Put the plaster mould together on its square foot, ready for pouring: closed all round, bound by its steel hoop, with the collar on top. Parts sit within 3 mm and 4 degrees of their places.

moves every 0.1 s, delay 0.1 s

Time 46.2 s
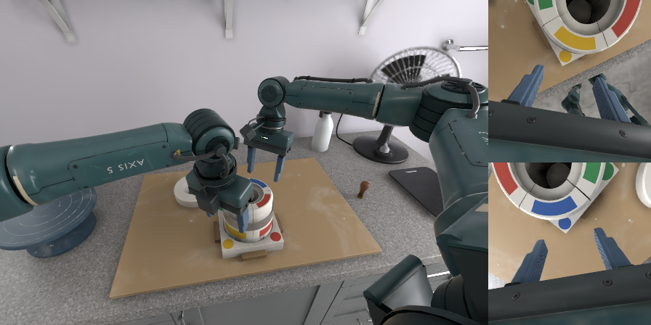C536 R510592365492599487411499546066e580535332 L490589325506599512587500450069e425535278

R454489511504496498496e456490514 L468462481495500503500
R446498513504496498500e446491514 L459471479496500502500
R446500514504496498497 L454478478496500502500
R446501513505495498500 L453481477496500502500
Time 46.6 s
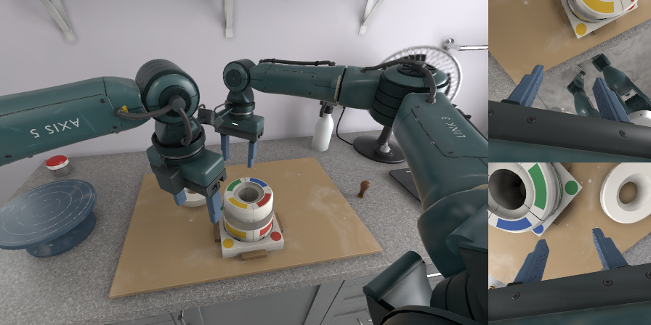C536 R492587369496600493408499540059e563530337 L477573317503600506587500450069e416526273

R449504512505495498500 L456483478495500502500
R458517510504497498500 L463486482496500502500
R470534508502498499500 L473489487
R486547505e480522500 L486494494499500501500
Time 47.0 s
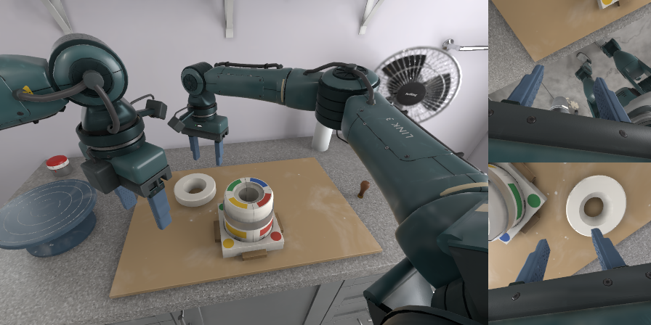C536 R472591374499600498406500535059e541531339 L460567309501600501587500450069e402523264

R496551503501499500500e491523500
R501543501e497519500
R501532499e498514500
R500516500
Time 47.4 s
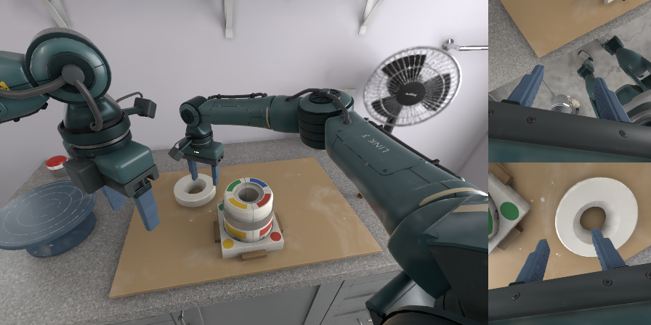C536 R470610374499600498406500534059e534540338 L458566308500600500587500450069e399523262

hold
hold
hold
R501512500500501500497
R501524500
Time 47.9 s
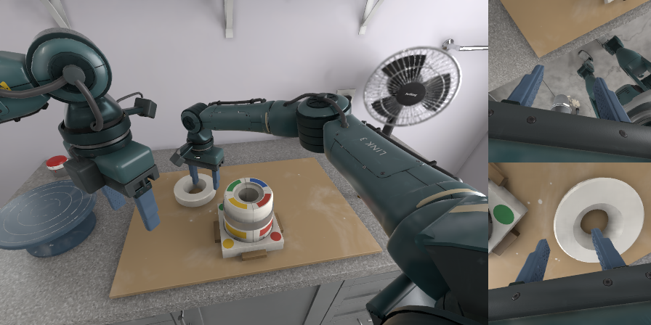C536 R470613374499600499406499534059e534542338 L458566308500600500587500450069e400523262

R501529500
R500525500
R500515499 L500500499
hold
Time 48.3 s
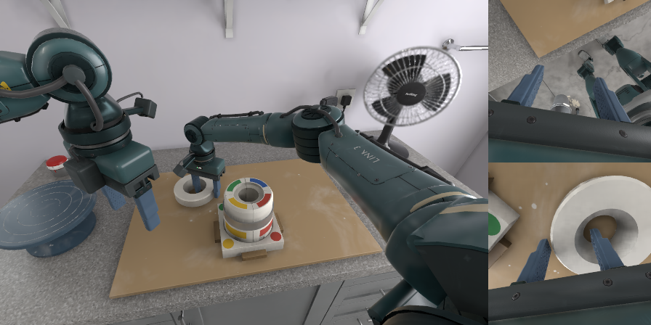C536 R470623374499600498406500535056e533548337 L458566308500600500587500450069e400523262

hold
R501500500500500500460
R501500500500500500460
R500500500500500500460
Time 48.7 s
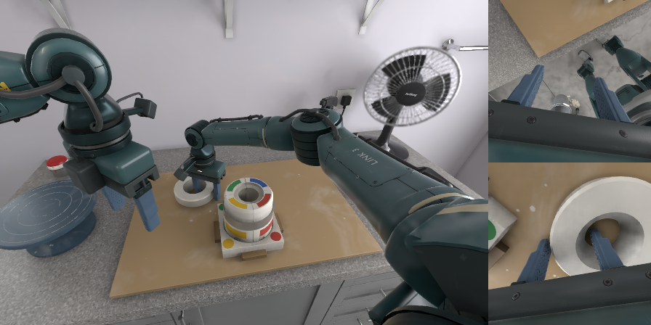C536 R470624374499600499406499534051e533548337 L458566308500600500587500450069e399523262

R500500500500500500460
R500500500500500500490
R500500500500500500490
R500500500500500500490
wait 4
R501488500
